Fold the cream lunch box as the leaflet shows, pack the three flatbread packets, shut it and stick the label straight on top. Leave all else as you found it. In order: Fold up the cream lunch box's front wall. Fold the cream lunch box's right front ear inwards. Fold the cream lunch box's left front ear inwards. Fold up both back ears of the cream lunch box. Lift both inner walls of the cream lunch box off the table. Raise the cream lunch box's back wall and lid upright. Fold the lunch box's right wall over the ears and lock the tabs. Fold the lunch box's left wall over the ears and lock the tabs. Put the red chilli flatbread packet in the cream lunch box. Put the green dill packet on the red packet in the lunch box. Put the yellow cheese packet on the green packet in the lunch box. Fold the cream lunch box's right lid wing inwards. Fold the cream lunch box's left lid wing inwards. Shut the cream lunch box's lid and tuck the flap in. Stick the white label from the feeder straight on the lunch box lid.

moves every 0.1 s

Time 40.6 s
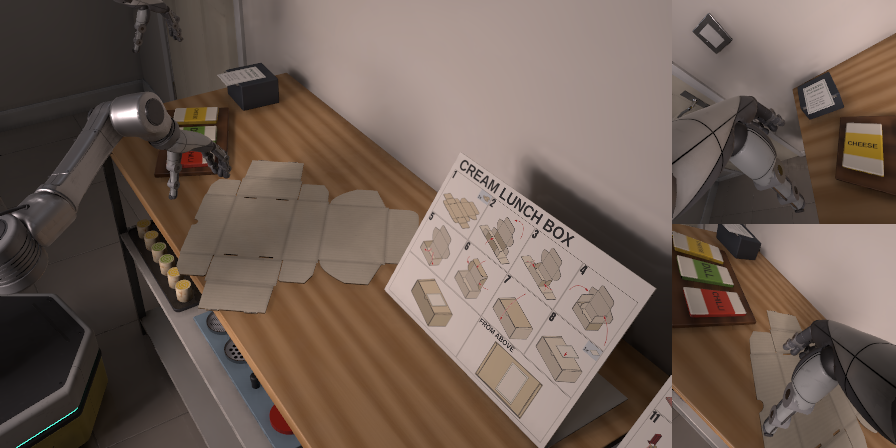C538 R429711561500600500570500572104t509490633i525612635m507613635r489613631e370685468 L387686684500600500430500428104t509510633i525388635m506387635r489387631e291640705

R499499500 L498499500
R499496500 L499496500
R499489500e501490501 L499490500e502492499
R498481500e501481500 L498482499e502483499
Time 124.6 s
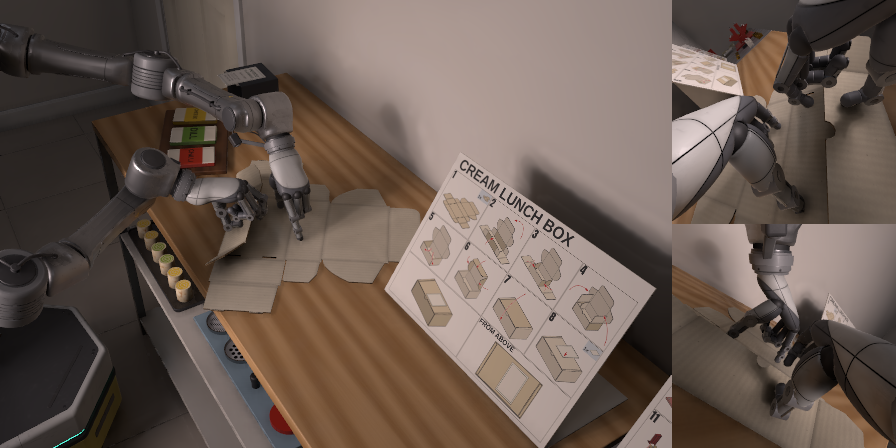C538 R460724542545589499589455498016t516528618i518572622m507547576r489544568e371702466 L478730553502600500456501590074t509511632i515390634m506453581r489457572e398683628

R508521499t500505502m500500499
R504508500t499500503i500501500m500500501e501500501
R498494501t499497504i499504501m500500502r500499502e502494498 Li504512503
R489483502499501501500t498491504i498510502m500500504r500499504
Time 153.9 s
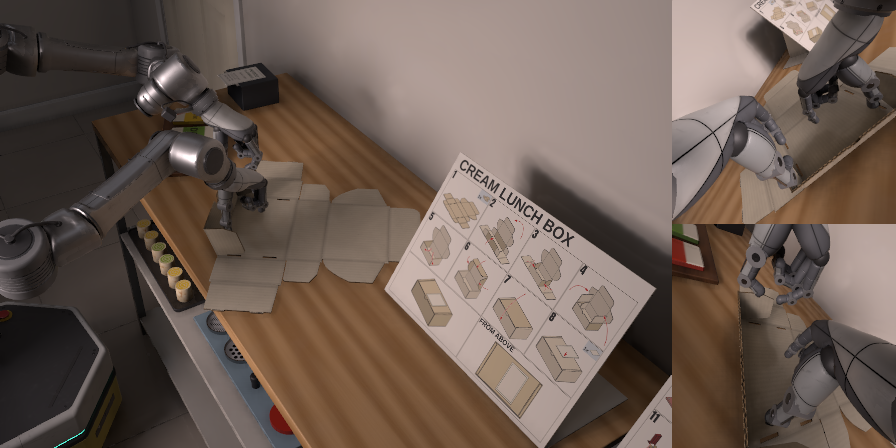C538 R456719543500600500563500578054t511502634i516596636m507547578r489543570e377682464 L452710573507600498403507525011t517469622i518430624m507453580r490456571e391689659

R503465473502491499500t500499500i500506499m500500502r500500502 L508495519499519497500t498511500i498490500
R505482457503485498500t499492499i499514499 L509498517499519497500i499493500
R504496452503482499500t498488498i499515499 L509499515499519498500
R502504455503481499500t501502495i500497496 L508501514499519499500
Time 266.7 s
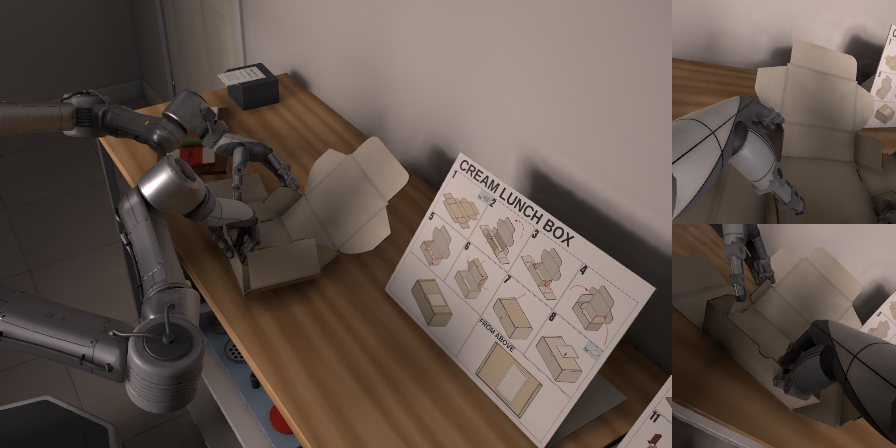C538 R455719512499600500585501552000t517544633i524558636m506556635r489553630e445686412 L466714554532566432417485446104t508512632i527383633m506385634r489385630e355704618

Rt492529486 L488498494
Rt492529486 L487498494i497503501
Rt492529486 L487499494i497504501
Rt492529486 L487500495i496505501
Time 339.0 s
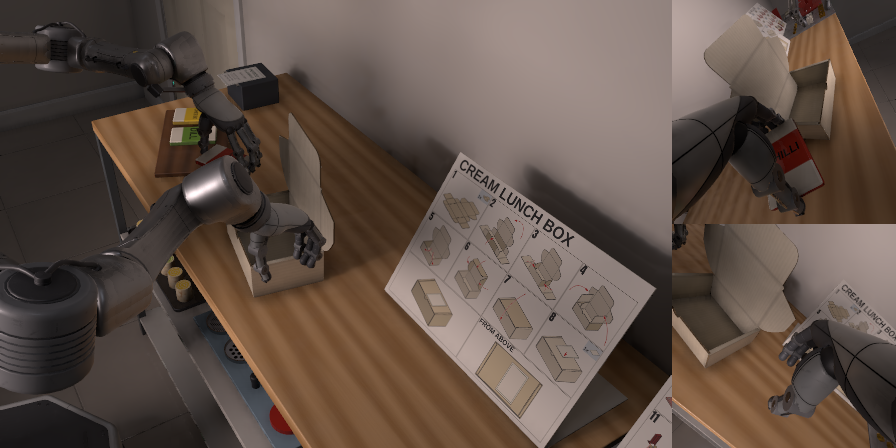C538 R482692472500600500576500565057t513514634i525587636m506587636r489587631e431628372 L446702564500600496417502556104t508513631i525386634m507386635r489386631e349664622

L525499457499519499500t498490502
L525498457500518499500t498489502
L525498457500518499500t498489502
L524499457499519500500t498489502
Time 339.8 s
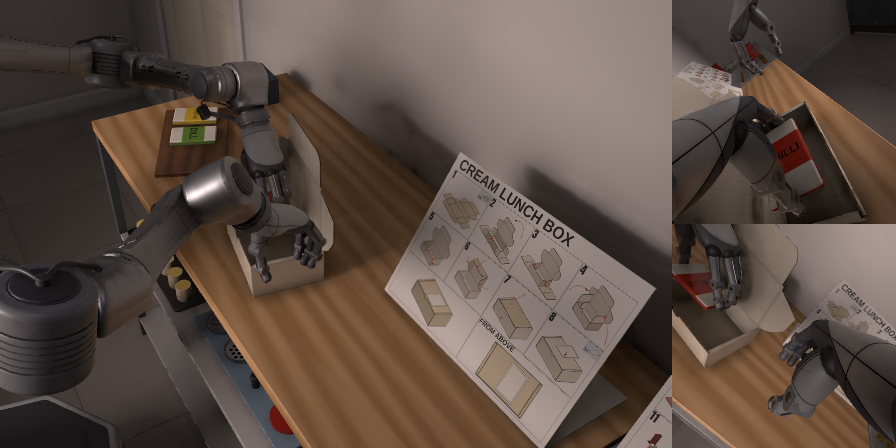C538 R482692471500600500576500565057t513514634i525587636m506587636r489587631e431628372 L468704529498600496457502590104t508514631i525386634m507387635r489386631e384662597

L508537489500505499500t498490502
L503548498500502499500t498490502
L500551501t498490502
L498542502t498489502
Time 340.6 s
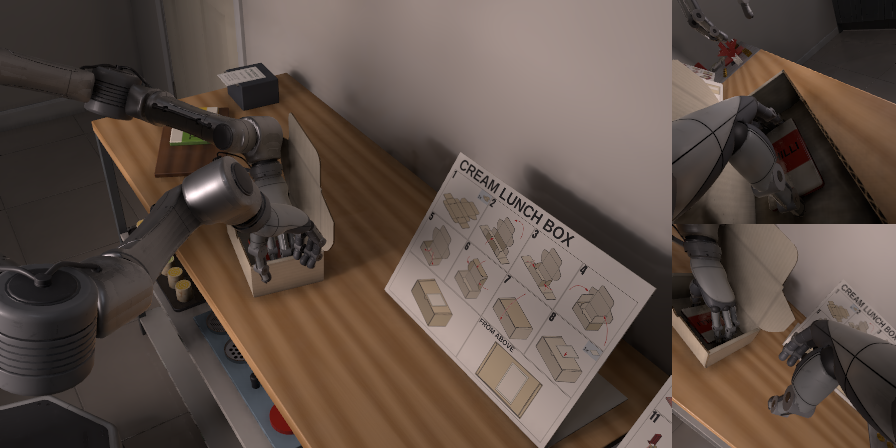C538 R482692471500600500576500565057t513514634i525587636m506587636r489587631e431628372 L471730526498600496462503592104t508514631i525386634m507387635r489386631e385673587

Lt497489502
L499501501t498492501i499507502m500503500r500503501
Lt499497501i500502501m500501500r500501500
Lt500501500i500499500m500499500r500499500
Lt500501500
Lt500500499i500499499m500499499r500499499
Lt500500499m500498499r500499499
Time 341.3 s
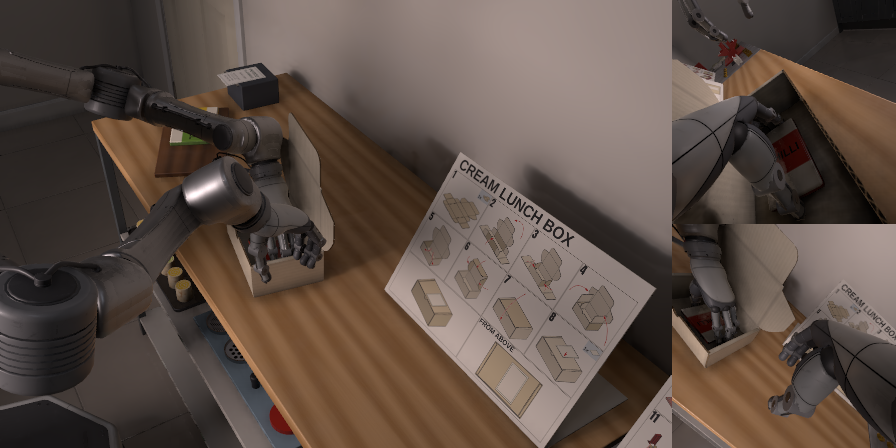C538 R482692471500600500576500565057t513514634i525587636m506587636r489587631e431628372 L471730526498600496462503592104t508516630i525385634m507385634r489385631e385673587

Lt500503498i500493497m500496498r500497498
Lt499506496i500491494m500493496r500492496
Lt499509496i500487490m500490494r500491494
Lm499491494r500491494
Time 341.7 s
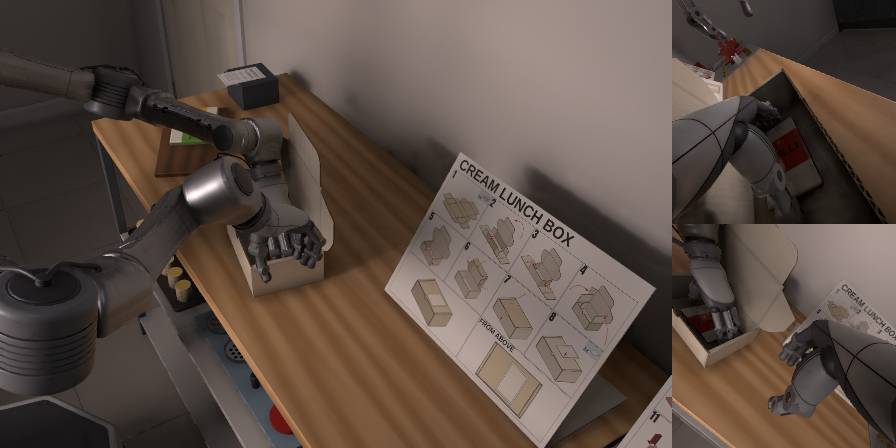C538 R482692472500600500576500565057t513514634i525587636m506587636r489587631e431628372 L471730526498600496462503592104t507523626i525375627m507377629r489377625e385673587

Lt500503499i500496496r500494496
hold
Li500501501
hold
Li500500501
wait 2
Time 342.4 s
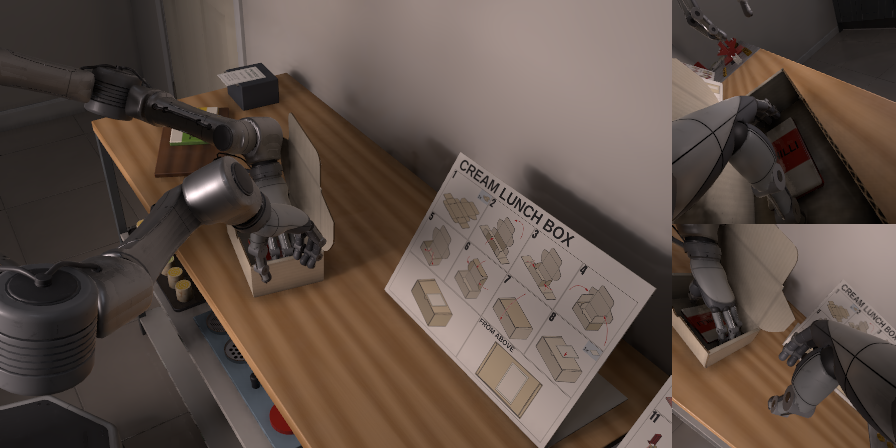C538 R482692471500600500576500565057t513514634i525587636m506587636r489587631e431628372 L471730526498600496462503592104t507524626i525373626m506373626r488373623e385673587

L498476500
L498454500e506478512
L497443501
L494446503500499500500
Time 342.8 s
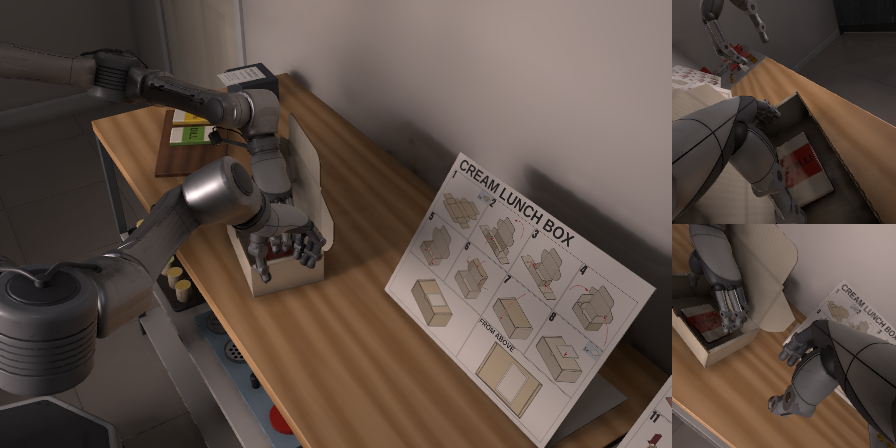C538 R482692472500600500576500565057t513514634i525587636m506587636r489587631e431628372 L470713526499600497462503592104t507524626i525373626m506373626r489373623e386666591

L490456511499496500500
L485469522499492501500
L480484536499488501500
L477494546500486501500
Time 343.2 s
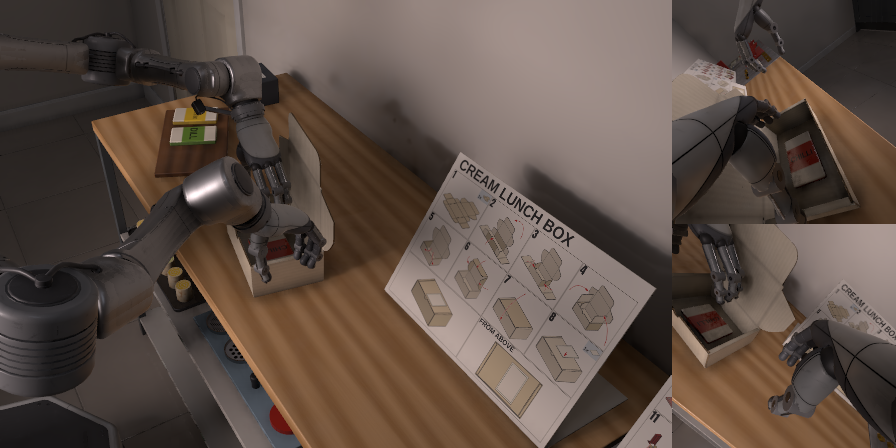C538 R482692472500600500576500565057t513514634i525587636m506587636r489587631e431628372 L464702537499600496449503586104t507524626i525373626m506373626r489373623e379662602

L475498550500485500500
L475499550500484500500
L475500550500484501500
L475499550500484501500
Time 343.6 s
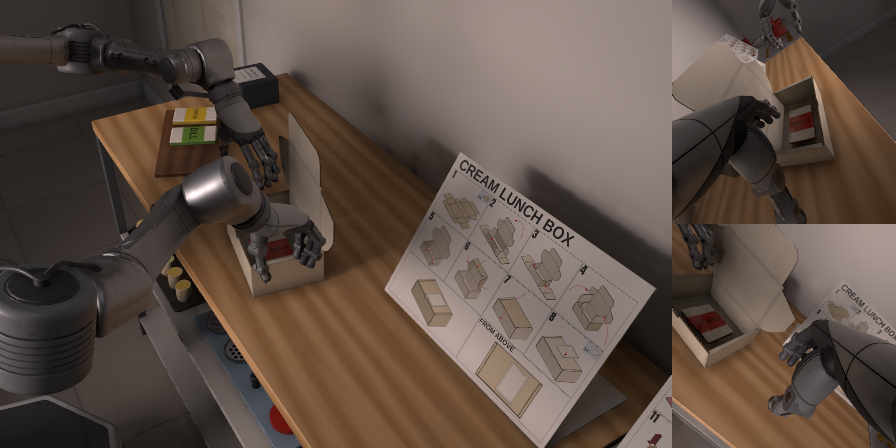C538 R482692472500600500576500565057t513514634i525587636m506587636r489587631e431628372 L454701558500600496431503572104t507524626i525373626m506373626r489373623e362663616

L475499550500484500500
L475500549500484500500
L475499549500484501500
L474499549500484501500
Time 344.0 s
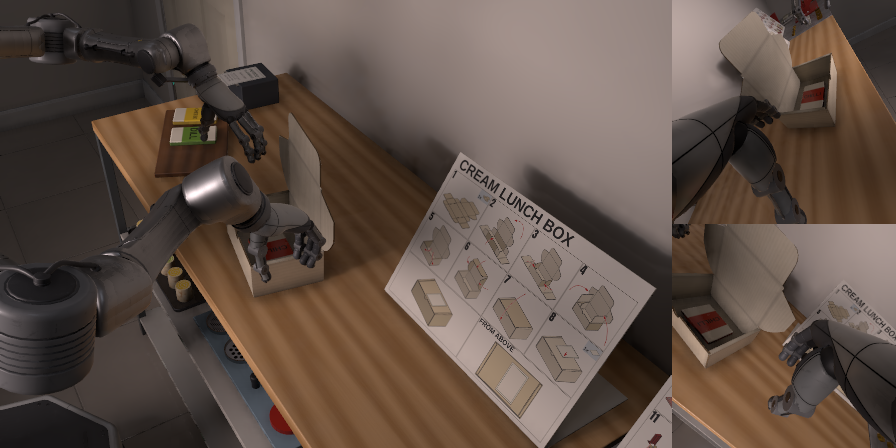C538 R482692472500600500576500565057t513514634i525587636m506587636r489587631e431628372 L443701579501600496416503554104t507524626i525373626m506373626r489373623e343661626

L474500549500484500500
L475500549500484500500
L475500549500484501500
L474500549501483501500e464485509
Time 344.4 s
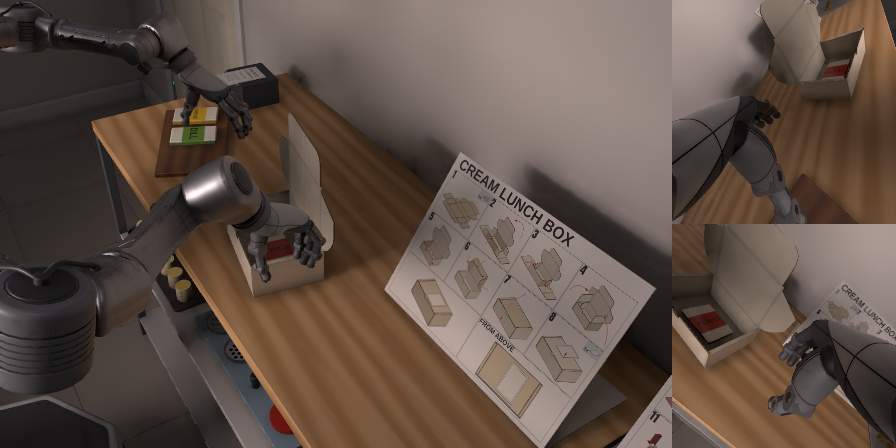C538 R482692472500600500576500565057t513514634i525587636m506587636r489587631e431628372 L433701600502600495405503532104t507524626i525373626m506373626r489373623e325656632

L474500548501483500500e465484507
L474500548501484500500
L474500549500484500500
L474501548500484500500
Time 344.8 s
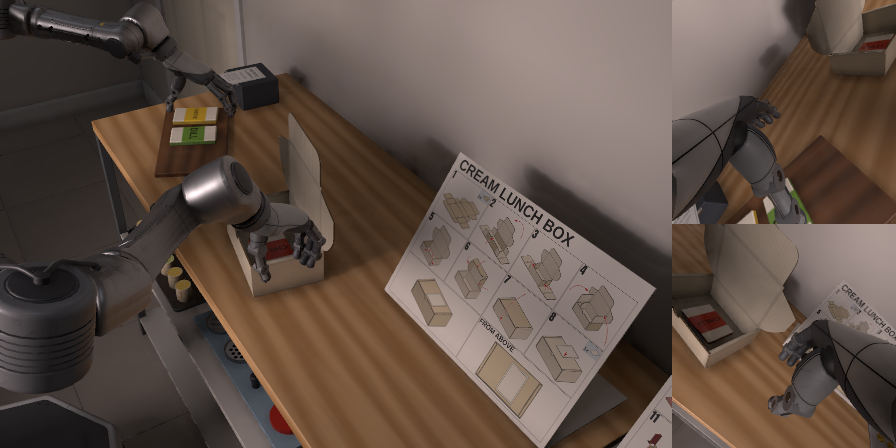C538 R482692472500600500576500565057t513514634i525587636m506587636r489587631e431628372 L422702621503600496400503508104t507524626i525373626m506373626r488373623e309649634

L475503546501485501500
L478508541501486501500
L485521529500490500500
L491532515500495500500
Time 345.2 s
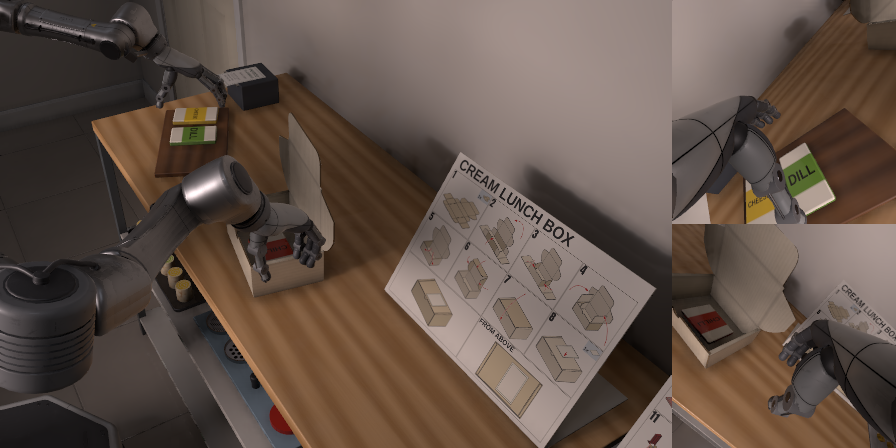C538 R482692472500600500576500565057t513514634i525587636m506587636r489587631e431628372 L414708636503600496400503491104t507524626i525373626m506373626r488373623e300646634

L496525505501498500500
hold
L499500499
hold
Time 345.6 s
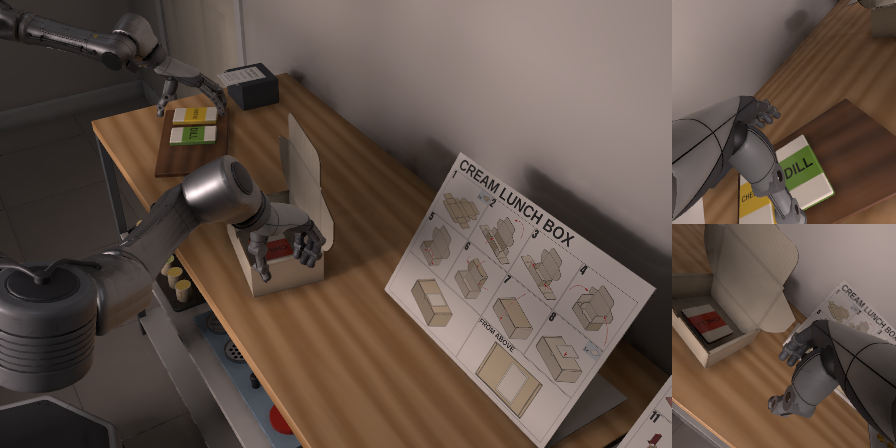C538 R482692472500600500576500565057t513514634i525587636m506587636r489587631e431628372 L414713637503600497401503490104t507524626i525373626m506373626r489373623e299650633

hold
hold
L500499498
hold
hold
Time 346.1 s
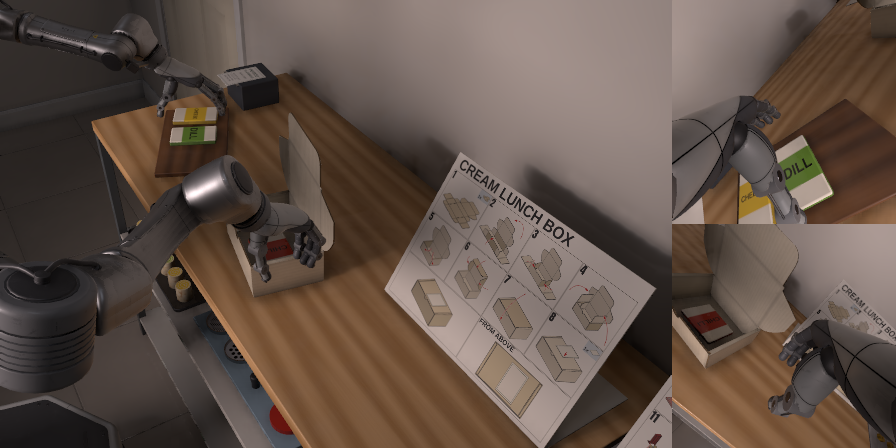C538 R482692472500600500576500565057t513514634i525587636m506587636r489587631e431628372 L414713636503600497401503490104t507524626i525373626m506373626r489373623e299651633

hold
L498518502500499500500
L498536504
L498539503
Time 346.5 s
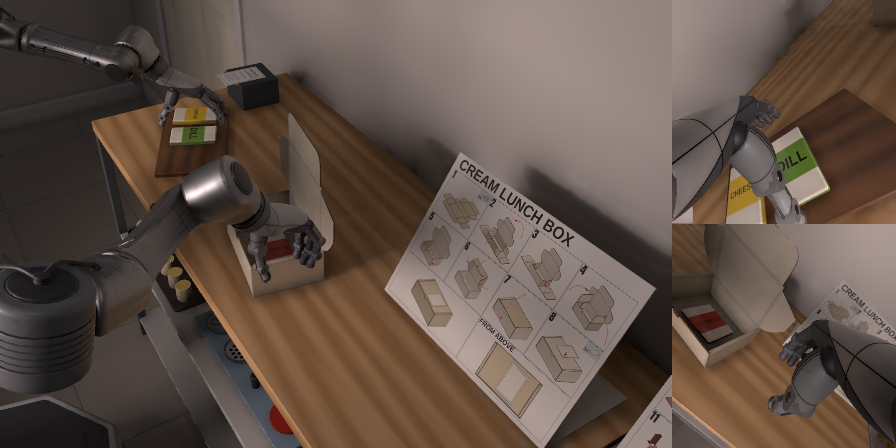C538 R482692472500600500576500565057t513514634i525587636m506587636r489587631e431628372 L413722638503600497401503489104t507524626i525373626m506373626r489373623e300655632

L499528501500500500500
L499515499
L499504499
hold
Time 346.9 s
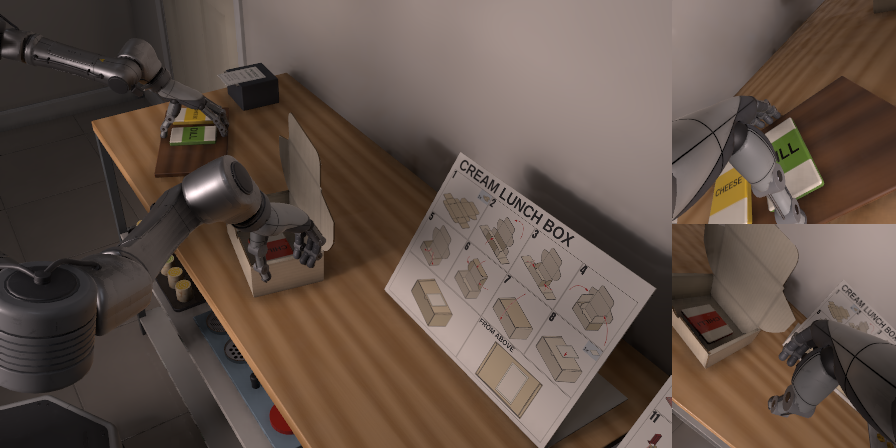C538 R482692472500600500576500565057t513514634i525587636m506587636r489587631e431628372 L413728638503600497401503489104t507524626i525373626m506373626r489373623e300660630

Lt500498500i500503501m500502501r500502501
Lt501495502i500506504m500505504r500506504
Lt501495502
Lt501495502i500504503m500505503r500505503
Li500505503m500506503r500505503
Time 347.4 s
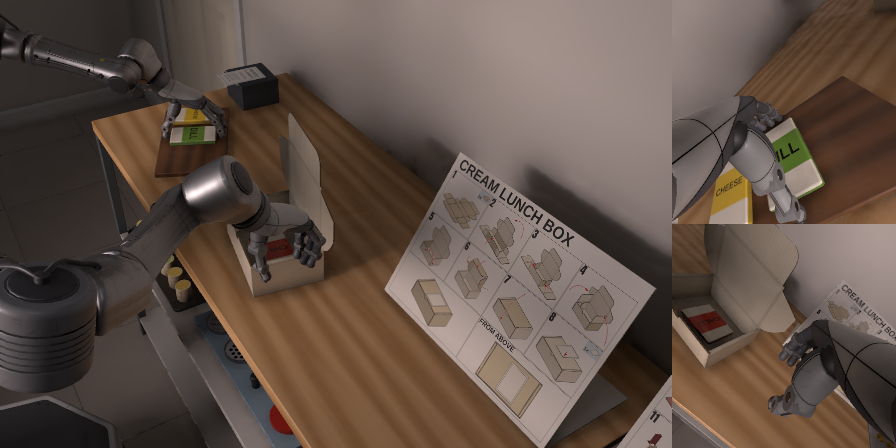C538 R482692472500600500576500565057t513514634i525587636m506587636r489587631e431628372 L413728638503600497401503489104t508519628i525379630m506378630r489378626e300660630

Lt500498501i500505503m500506503r500505503
Lt500498502i500505503m500505503r500504503
Lt500497502i500505503m500505503r500505503
Lt500496503i500505503m500505503r500505502
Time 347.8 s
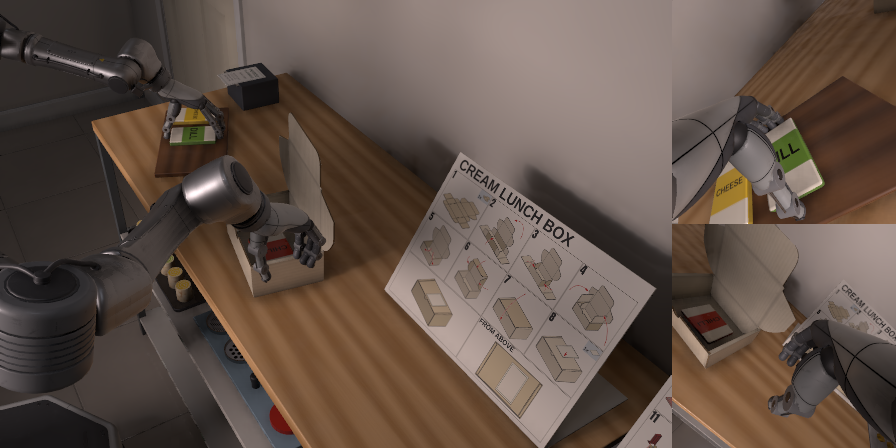C538 R482692472500600500576500565057t513514634i525587636m506587636r489587631e431628372 L413728638503600497401503489104t508516630i525384633m506383634r489384630e300660631

Lt501496502i500506502m500506501r500506501
Lt500499500i500501501m500507501r500505500
Lt500499499m500507500r500499500
Lm500504501
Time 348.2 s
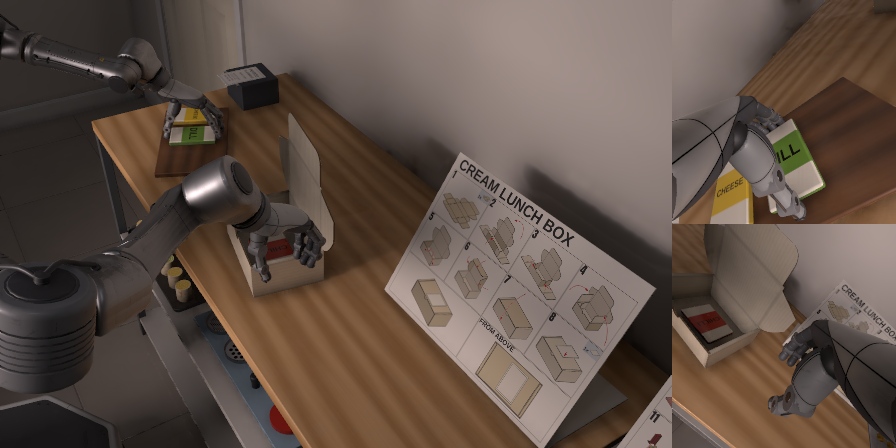C538 R482692472500600500576500565057t513514634i525587636m506587636r489587631e431628372 L414728638503600497401503489104t508517630i525386634m506387635r489388631e300660630

hold
Lt500494502i500502501m500499500
Lt500489503i499505501m500501500r500502500
Lt500485504i499508502m500503500
